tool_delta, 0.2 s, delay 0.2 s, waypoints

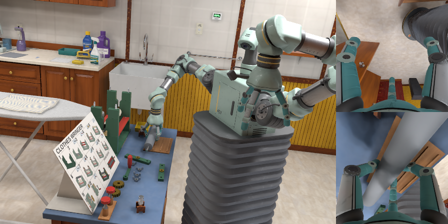R -13 798 1708, 1 100 0, 99 -1 -13, 47, tips 0 -38 147, 22 18 144, -22 18 145. L 282 311 848, 0 100 0, -37 0 93, 142, tips 0 82 147, 71 -41 147, -71 -41 147. Base. Camera 840, 3 35 94, 100 -9 0

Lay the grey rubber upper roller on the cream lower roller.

R484453389501499499485t500521494i487488493m514487493 L500498500500500500500 B500500500
